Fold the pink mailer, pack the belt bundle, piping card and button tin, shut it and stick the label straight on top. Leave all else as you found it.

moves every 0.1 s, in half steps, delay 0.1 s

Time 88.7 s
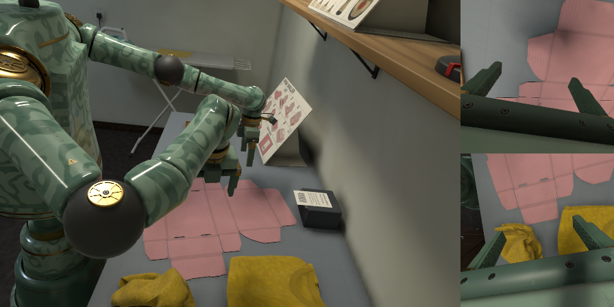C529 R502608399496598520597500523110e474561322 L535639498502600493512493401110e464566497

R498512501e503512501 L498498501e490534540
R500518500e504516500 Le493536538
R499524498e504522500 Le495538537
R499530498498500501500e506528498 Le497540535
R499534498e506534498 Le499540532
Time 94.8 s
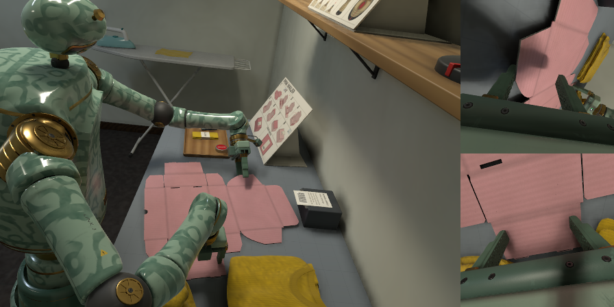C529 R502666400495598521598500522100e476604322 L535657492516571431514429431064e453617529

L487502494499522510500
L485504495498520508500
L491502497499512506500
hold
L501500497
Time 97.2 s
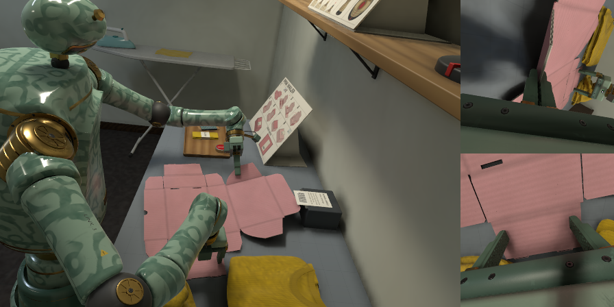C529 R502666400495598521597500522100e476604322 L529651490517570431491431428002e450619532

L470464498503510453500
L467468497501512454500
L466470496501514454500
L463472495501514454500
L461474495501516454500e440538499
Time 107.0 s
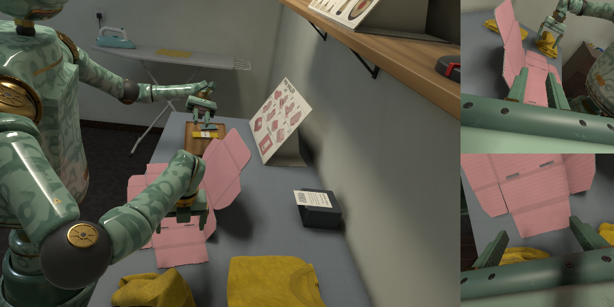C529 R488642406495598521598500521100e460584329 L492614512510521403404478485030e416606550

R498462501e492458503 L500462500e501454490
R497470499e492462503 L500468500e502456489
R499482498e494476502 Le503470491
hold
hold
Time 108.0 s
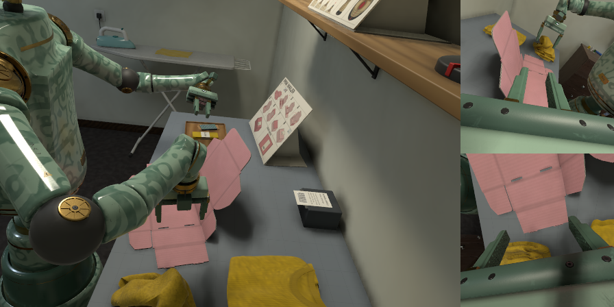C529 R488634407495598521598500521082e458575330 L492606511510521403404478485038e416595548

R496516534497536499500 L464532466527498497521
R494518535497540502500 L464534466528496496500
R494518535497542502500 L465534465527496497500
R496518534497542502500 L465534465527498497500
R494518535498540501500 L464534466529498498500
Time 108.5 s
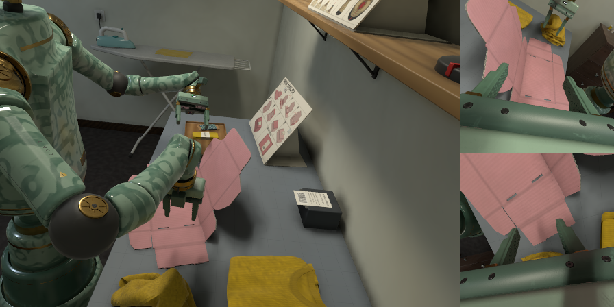C529 R487639415500598519599502488060e461579336 L485614503514542410404484478090e405601550

R496518534498540501500 L462534467529498498500
R494518535496540500500 L463534465528498499500
R494520535496540500500 L464534466527498497500
R496520534497540502500 L465532468528496496500
R495520532497540502500 L465532468529496498500
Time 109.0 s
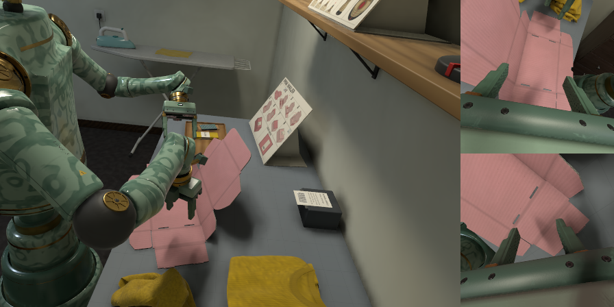C529 R486644424505599515588502453060e465583346 L475623494517563425404493472090e396604551

R495518532498540501500 L464532466528498499500
R494518535498542501500 L462532467527498497500e486514490
R494518535497542502500 L463532469528498496500e489516486
R494518535497540502500 L465532468529498498500e495514484
R496518534497540499500 L465532468528498499500e501514483
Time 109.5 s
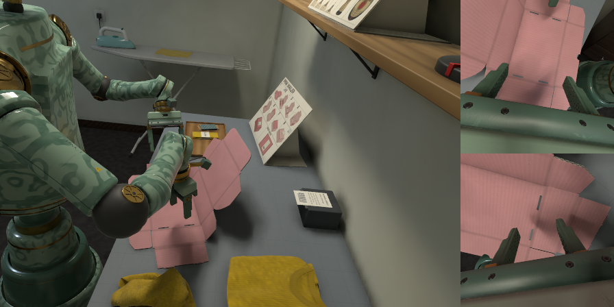C529 R485649433507599509565502424060e468587357 L466632486522580444405504469090e392607550

R495520532497540499500 L465530468528496499500
R493520533497540502500 L463530469529496498500
R493522533497538502500 L463530469528498496500
R495536522498528501500 L463530469528498496500
R498548511500514500500 L464530466529498498500
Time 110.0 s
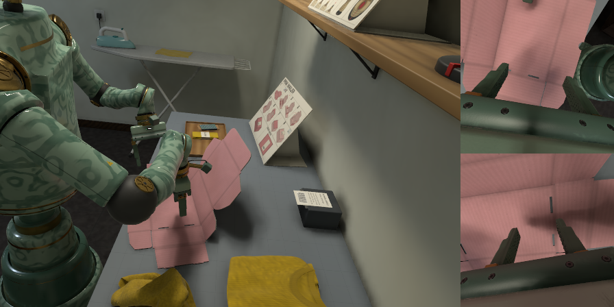C529 R483655442508600503533500406060e469591369 L457641478525591467406515468090e392611544

R499548503 L465530468529496498500
R500542500 L465530468528496499500
R500532500502500499500 L463528469528498499500
R498522501 L464526471528498499500e495532437
R499516498 L470524472525498498500
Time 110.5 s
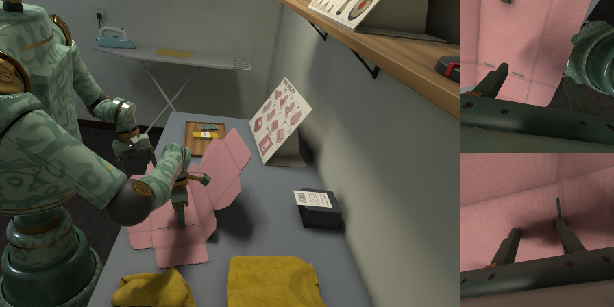C529 R483666443508600503527500404060e466596372 L447649469528596492408525470090e394618532

R499518498 L482516483515498497500
hold
hold
hold
hold
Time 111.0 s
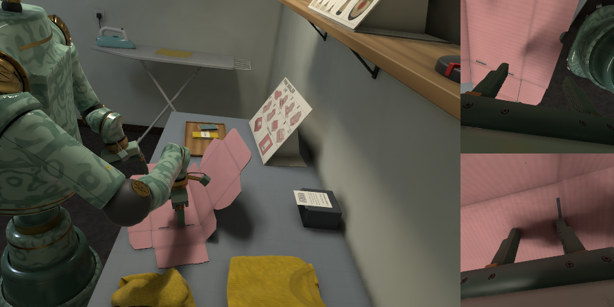C529 R483666443509600503527500404060e466596372 L443652466530595504409530472090e392622524

hold
L504500502
hold
hold
L503500501
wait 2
L507522500503500501500
L513542501507500500500
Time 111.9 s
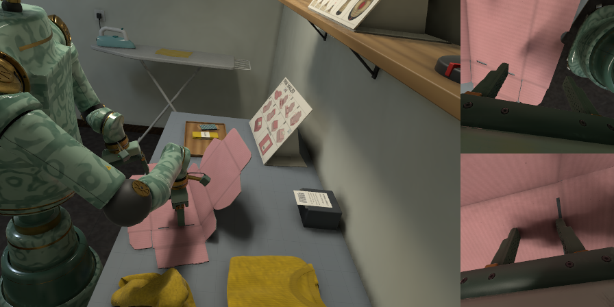C529 R483666443509600503527500404060e466596372 L443652466530595504409530472090e392622524

L516550502509500499500
L513544501506500498500
L508526502
hold
hold
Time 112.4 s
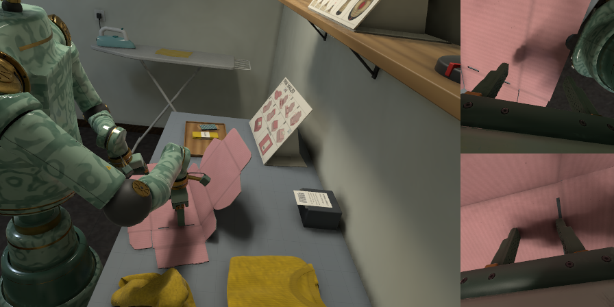C529 R483666443509600503527500404060e466596372 L446662466530595509409532474090e395621524

L502500499
L502502499
L506514501
L512526504
L519520507
L520502506
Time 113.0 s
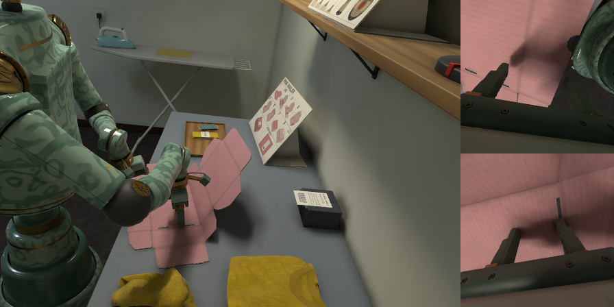C529 R483666443509600503527500404060e466596372 L447665466531595509409532474090e395621525

L517482504501500497500
L512468504501500494500
L519456504501498497500
L528452506499498506500
L539454508494498513500e535492487
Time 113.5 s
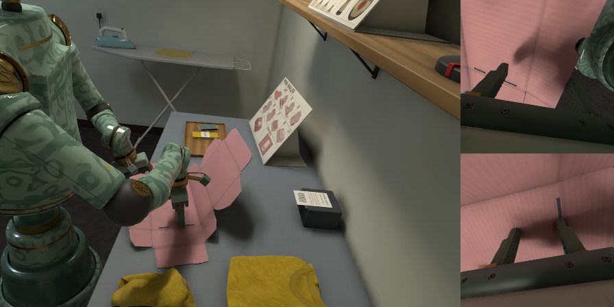C529 R483666443509600503527500404060e466596372 L450661468531595509409533474091e397621524

L551460512494498516500
L572470520496498512500
L589480523
L586498525
L571516521500500500500
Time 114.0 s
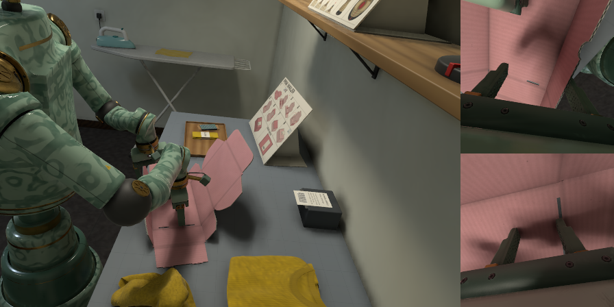C529 R484666443509600503526500404060e466596372 L464652471520598506406521473090e408617522

L549524516
L529522512
L517512508
L509506506
hold
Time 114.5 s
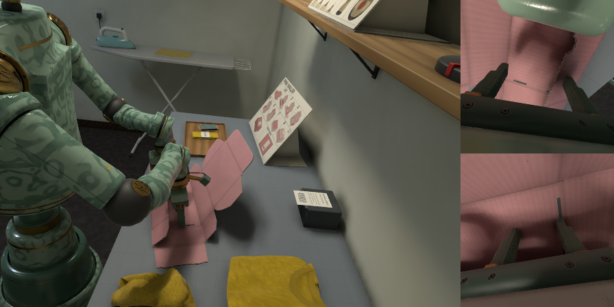C529 R484666443509600503526500404060e466596372 L474656473519598505406519473091e413614521

hold
hold
hold
hold
hold
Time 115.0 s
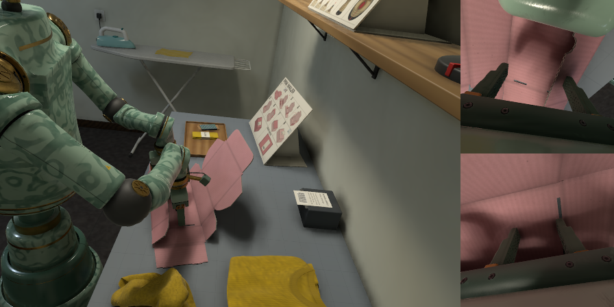C529 R484666443509600503526500404060e466596372 L474656474519598505406519473091e413614521

hold
L492490503502502496500
L474482500502504499500
L451498498498504511500
L434520497495502522500
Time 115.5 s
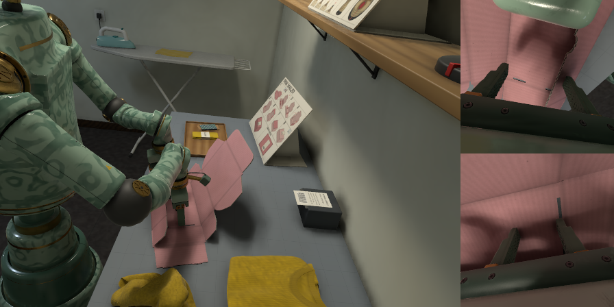C529 R484666443509600503526500404060e466596372 L472654473519598505405520474090e412615522

L432536499495500525500
L437542498495500525500e468516502
L453540497
L471534495499500506500
L486520497
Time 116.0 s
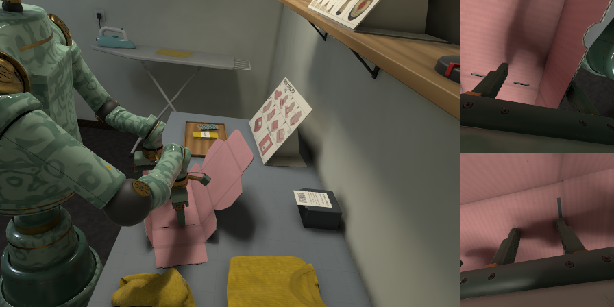C529 R484666443509600503526500404060e466596372 L456662473501600500403501475090e405618523

hold
hold
hold
L502500499500500500460
R496514498 L502502499500500500460
R498498497498502501500 L500502500500500500460
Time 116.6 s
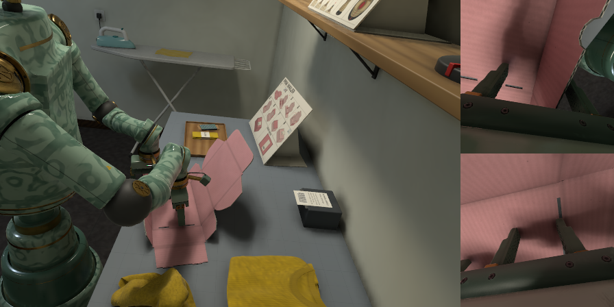C529 R484666443509600503526500404060e466596372 L454664473501600500403501475078e403619523

R499482498498504501500 L500500500499500503460
R500478500 L500498500500500500462
L499500498500500500500
hold
hold
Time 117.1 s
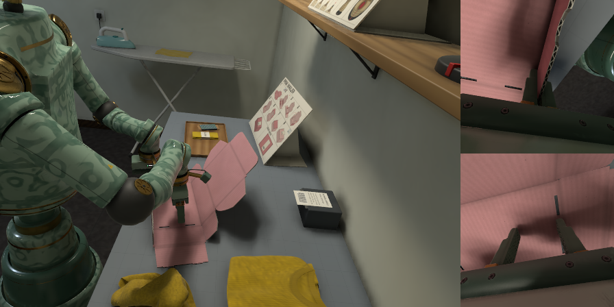C529 R483663443509600502525500403060e467595372 L455665473501600500403501475002e403619523

hold
hold
L497500499
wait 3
B500500505
B500499520
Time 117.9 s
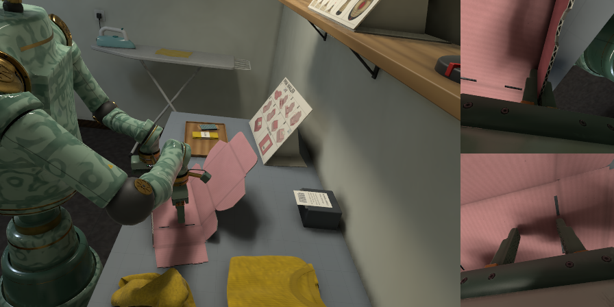C529 R483663443509600502525500403060e467595372 L454665472501600500403501475002e403619523

B501497536
L498500501 B502496545
B502496543
B501497529
R499500498
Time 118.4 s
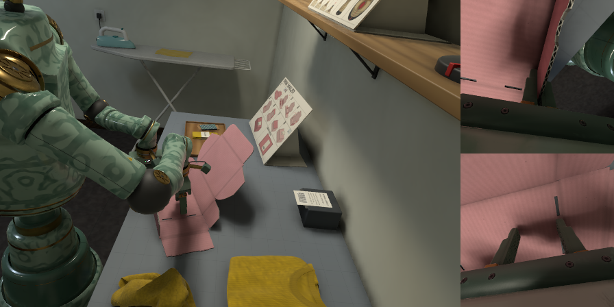C529 R483663455508600503536500407060e474595382 L450665480501600500407501463002e393619525

hold
hold
hold
R505484485512512507460 L500504500
R510472467523524514460 L500508500
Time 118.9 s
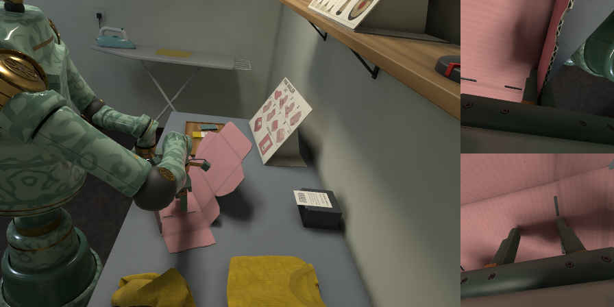C529 R483663456508600503538500408060e476595383 L449665481500600500408501461002e391619525

R518472448532532520460 L499512498
R523482440536536527470 L499516498
R528488437537536528500 L499518498
R530490435537538528500
R532488436536538529500
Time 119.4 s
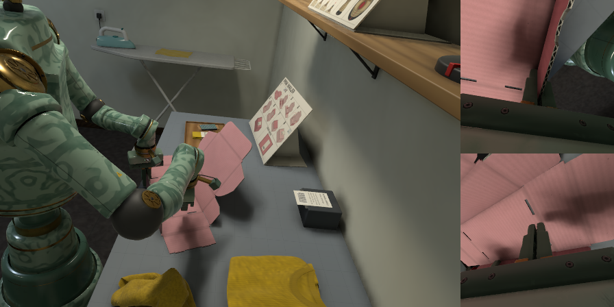C529 R487658444495595530509530405000e472593358 L450665481501600500408501461002e391619525

R537488440536536529500
R548492457531532525500
R559496476525530520500
R571500499519524519500
R581502514513520516500
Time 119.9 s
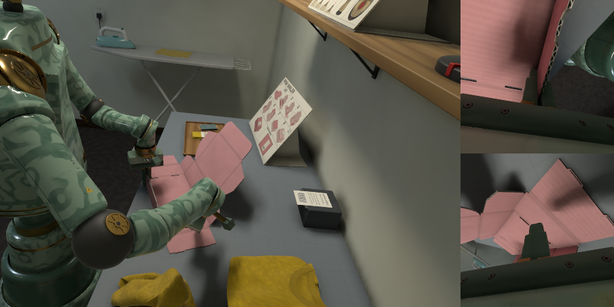C529 R498655431488580558471554421000e465590342 L450665481501600500408501461002e391619525

R582504528508516512500
R578504535504510507500
R577504538503508505500
R576504539500506504500
R559506540499504506500
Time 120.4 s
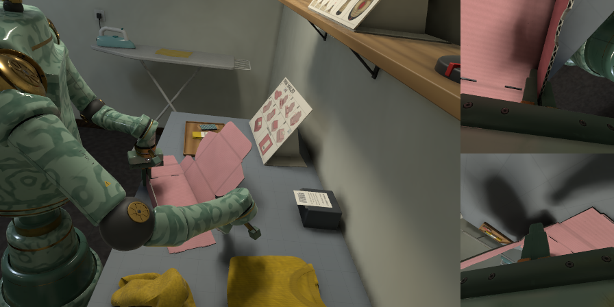C529 R518656437488574567455556430000e471594357 L450665481501600500408501461002e391619525

R543506544498502504500
R520510546496498505500
R502512547494494506500
R483512533496494505500
R472508511497496502500
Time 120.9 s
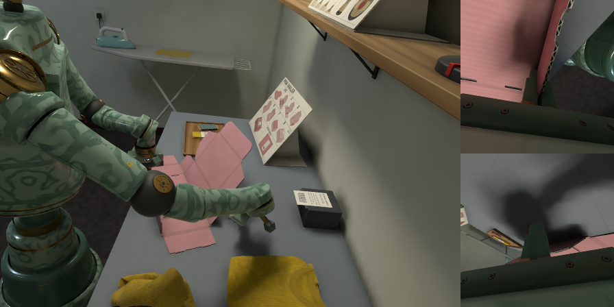C529 R527658448484574566452553429000e477593379 L450665481501600500408501461002e391619525

R459506481500500496500
R450504463502500489500
R447504463503496479500
R451506472499488469500
R458506487494484468500
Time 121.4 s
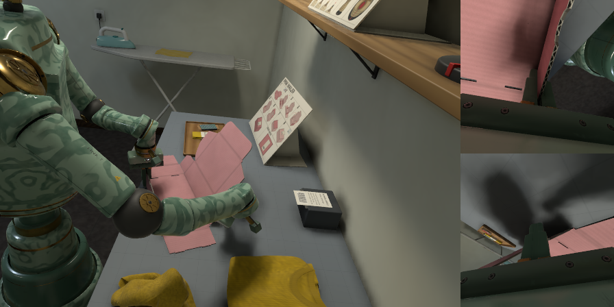C529 R516659444489575565458556428000e472596363 L450665481501600500408501461002e391619525

R463508495491484468500
R467506500489484469500
R464510504488482470500
R468508506485482469500
R467506505483482470500
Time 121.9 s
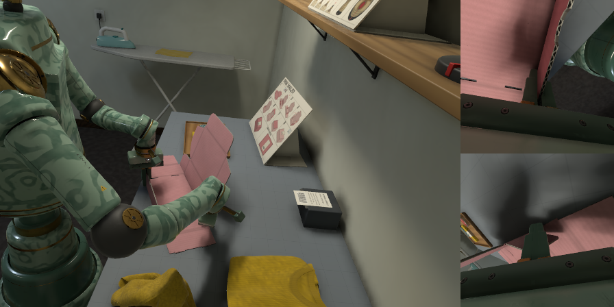C529 R506660442503582558487558419000e467596352 L450665481501600500408501461002e391619525

R468506506481480474500
R470506510479478478500
R472506511477476479500e511500521
R471506514477476479500
R475506516476476482500
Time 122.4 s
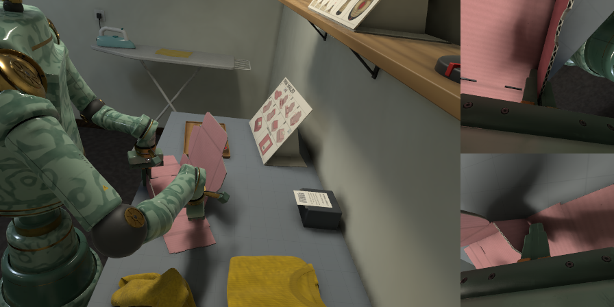C529 R498662444513589544515542411000e468596354 L450665481501600500408501461002e391619525

R474506522476476485500
R473506536477480486500
R473506551479486490500
R488504563
R507500567494498499500
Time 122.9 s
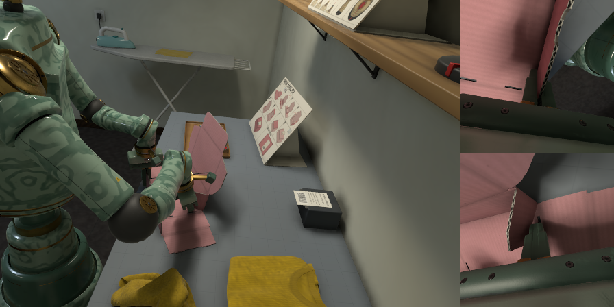C529 R491663452519594528537520409000e471599366 L450665481501600500408501461002e391619525

R518500553498500501500
R520500535
R514500517
hold
R503500501
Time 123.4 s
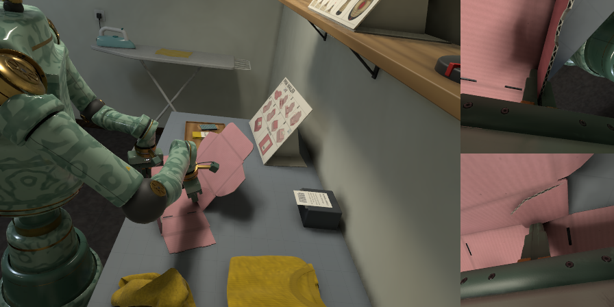C529 R493663464519595526537517409000e472600379 L450665481501600500408501461002e391619525

hold
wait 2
R504502500
hold
R504502500
hold
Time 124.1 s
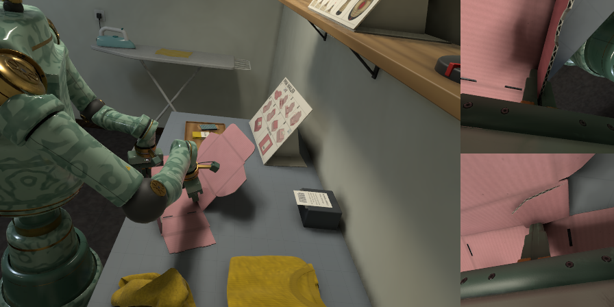C529 R494663464519595526537518409000e472600379 L450665481501600500408501461002e391619525

R503502501
R503502501
R491500494
R469498482
R447494463497498509500
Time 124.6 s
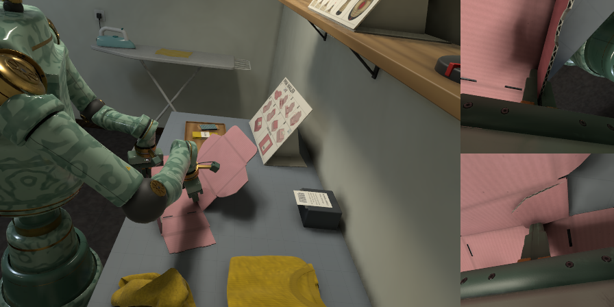C529 R493663463519595526537518409000e472600378 L450665481501600500408501461002e391619525

R432488444491496520500e504488455
R434472431489494526500
R445456423489494526500
R456442421489496524500
R463436421491498520500
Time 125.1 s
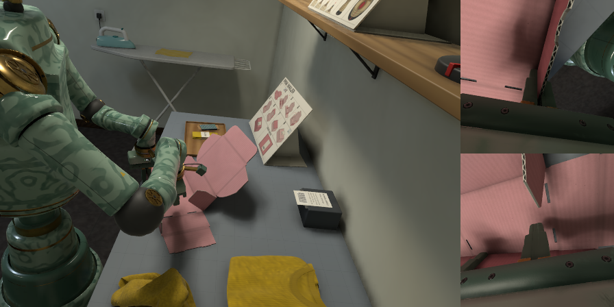C529 R478657449504598521538518409000e473596365 L450665481501600500408501461002e391619525

R452448429493498514500
R429470441
R418504455
R432540468498500504500
R463564476499498503500
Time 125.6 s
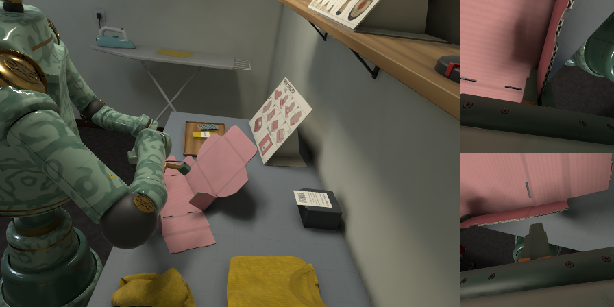C529 R462647432495598517537517409000e472589351 L450665481501600500408501461002e391619525

R500572481501496502500
R537558483500492500500
R567530485499488498500
R581508500501486497500
R580500524502486499500
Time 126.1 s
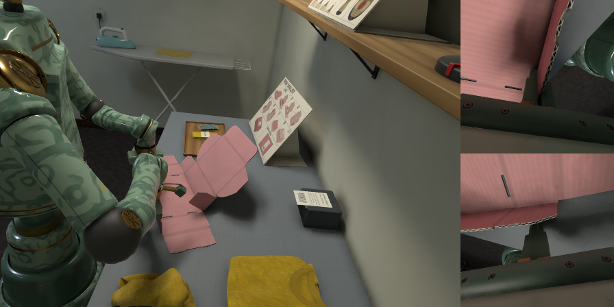C529 R464662427493599516542517411000e467593347 L450665481501600500408501461002e391619525

R564502551501486497500
R546506570501486497500
R516508580502486496500
R486508581502486496500
R464504569502488496500
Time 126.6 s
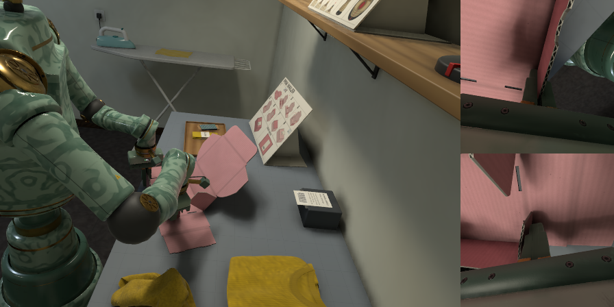C529 R478663440493598516554517417000e472594361 L450665481501600500408501461002e391619525

R449502550501490497500
R449500528
R457500514
R473500506
hold
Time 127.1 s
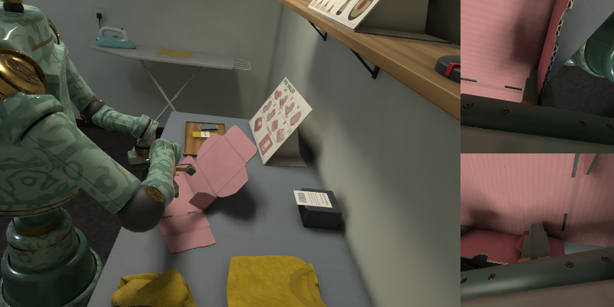C529 R467663452494599516560516421000e472599371 L450665481501600500408501462002e391619525

hold
hold
R517498504501512502500
R542490506500526500500
R563474502497532492500
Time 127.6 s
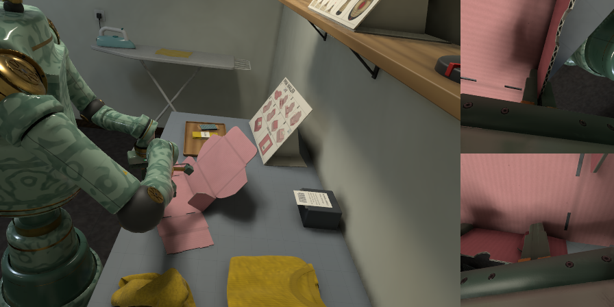C529 R467663452494598516557517420000e472599371 L449665481501600500407501463002e391619525

R567456500496530486500
R557430496492522484500
R552412495490512488500
R566424491489500505500
R582446487487490520500
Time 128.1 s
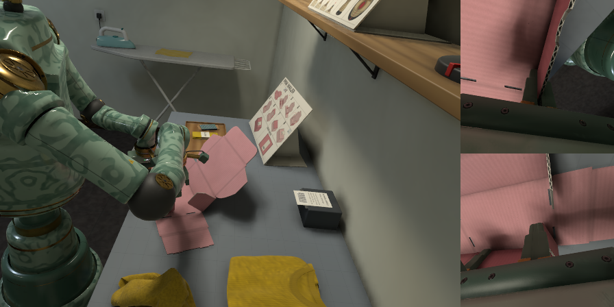C529 R481649452507599512540508409000e478590373 L450665481501600500407501462002e391619525

R578464488490486525500
R557476492494488520500
R530488495496494512500
R513496499
hold
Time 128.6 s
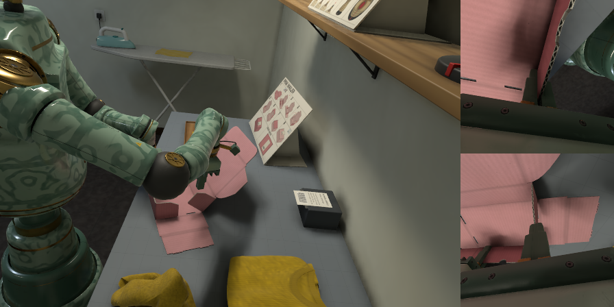C529 R497640449490599504546508412000e483581377 L450665481501600500407501462002e391619525

hold
R495520496501502497540
R491542494501504497540
R491564497502504499538
R494574502
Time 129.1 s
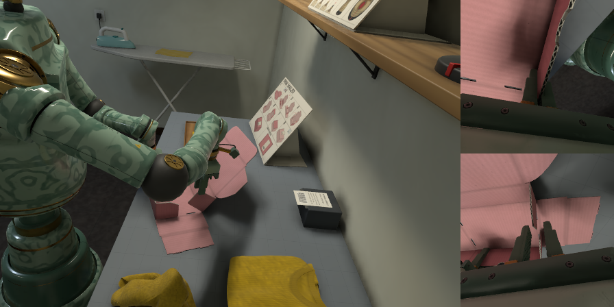C529 R496644448491600504545508411037e482584376 L450665481501600500407501462002e391619525

R495566503
R497548502
R498526501
hold
hold
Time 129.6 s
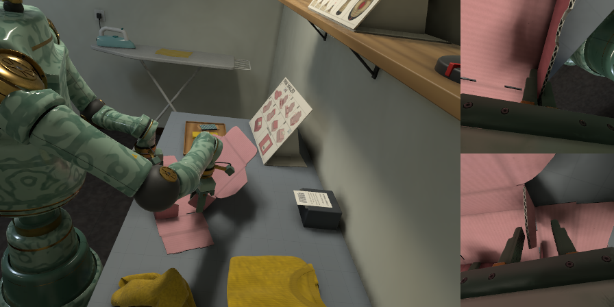C529 R495658449491599505544508411044e478591378 L450665481501600500407501462002e391619525

hold
R503500501500500500460
R503500501500500500460
R503500501500500500464
hold
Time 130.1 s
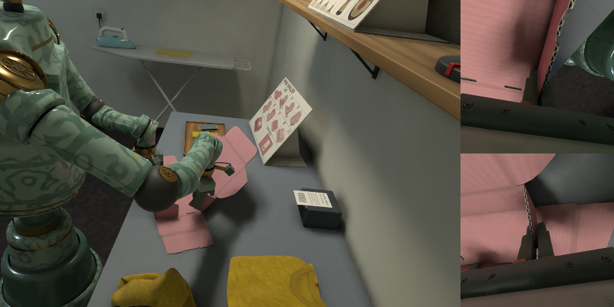C529 R495658449492600505544508411002e478591378 L450665481501600500407501462002e391619525

hold
hold
R501502497505496497500
R498506494514488489500
R498508489521482484500
R497508488522480483500
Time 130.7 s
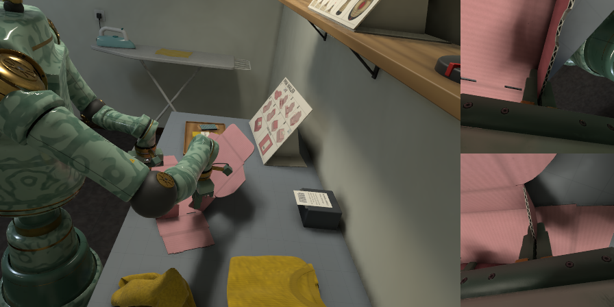C529 R495658448497599512550511414002e477592375 L450665481501600500407501462002e391619525

R498510489521480481500
R496510491521480477500
R496512491519484474500
R495512492516488470500
R494512494515492469500
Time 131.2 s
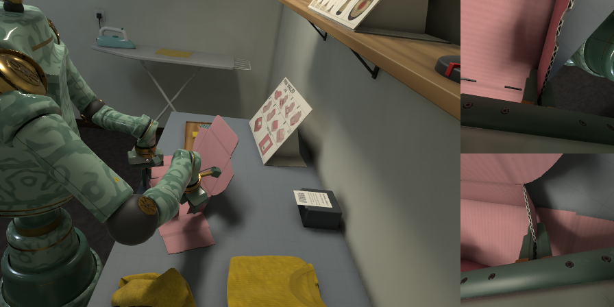C529 R494661446516594531566513426002e471596360 L450665481501600500407501462002e391619525

R494512494515494469500
R494514494514496470500
R493514497512498471500
R494516499511498476500
R494520499504498488500
